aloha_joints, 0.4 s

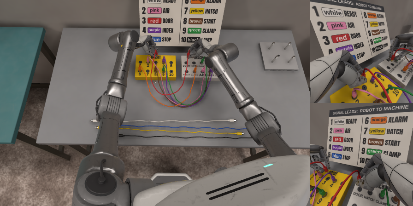R joints 39 14 -26 74 36 -51 42, 782 -52 115, 0 58 -81, 100 0 0, 1, tips 17 39 135, 17 62 136, 7 49 67, -11 47 60. L joints 48 13 -6 51 58 -64 -5, 796 124 102, -19 -55 -81, -94 33 0, 1, tips 16 -38 135, 17 -61 136, 7 -49 67, -11 -47 60. Torso joints 892. Base. Camera 107 113 1040, 40 1 -92, 2 -100 0
[0.835, 0.234, -0.101, 0.889, 1.010, -1.117, -0.089, 0.01, 0.016, -0.038, 0.135, 0.017, -0.061, 0.136, 0.007, -0.049, 0.067, -0.011, -0.047, 0.060, 0.675, 0.253, -0.462, 1.285, 0.632, -0.895, 0.737, 0.01, 0.017, 0.039, 0.135, 0.017, 0.062, 0.136, 0.007, 0.049, 0.067, -0.011, 0.047, 0.060, 0.892, 0.000, 0.000, 0.000]

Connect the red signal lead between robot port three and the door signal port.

[0.790, 0.228, -0.104, 0.927, 0.995, -1.103, -0.090, 0.00, 0.019, -0.053, 0.130, 0.020, -0.045, 0.130, 0.007, -0.048, 0.068, -0.011, -0.047, 0.059, 0.663, 0.236, -0.469, 1.217, 0.645, -0.826, 0.696, 0.00, 0.020, 0.065, 0.125, 0.022, 0.036, 0.124, 0.007, 0.048, 0.067, -0.011, 0.047, 0.060, 0.892, 0.000, 0.000, 0.000]
